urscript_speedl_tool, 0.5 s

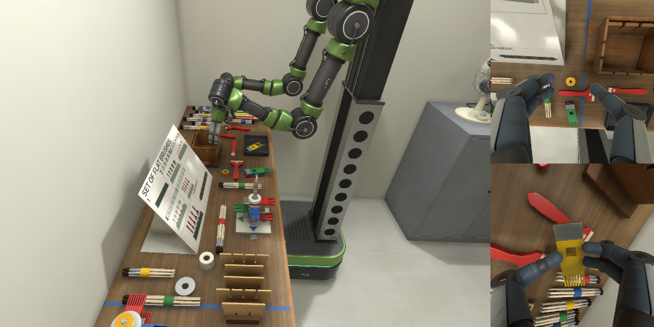R -99 738 1404, -34 92 -21, -76 -40 -51, 25, tips 0 -21 129, 12 21 131, -12 21 131. L -107 611 1036, -16 99 -3, 7 4 100, 53, tips 0 35 145, 12 -34 147, -12 -35 146. Base. Camera 808, 2 59 81, 100 -4 0

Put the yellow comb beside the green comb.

speedl(in_tool([0.019, -0.119, -0.058, -0.01, -0.67, 1.57]), a=5) # right
rq_move(234) # right
set_thumb([0.000, 0.000, 0.000]) # right
set_index([0.000, 0.000, 0.000]) # right
set_middle([0.000, 0.000, 0.000]) # right
speedl(in_tool([-0.001, 0.000, 0.000, 0.00, 0.00, 0.00]), a=5) # left
rq_move(148) # left
set_thumb([0.000, 0.000, 0.000]) # left
set_index([0.000, 0.000, 0.000]) # left
set_middle([0.000, 0.000, 0.000]) # left
set_base([0.000, 0.000, 0.000])
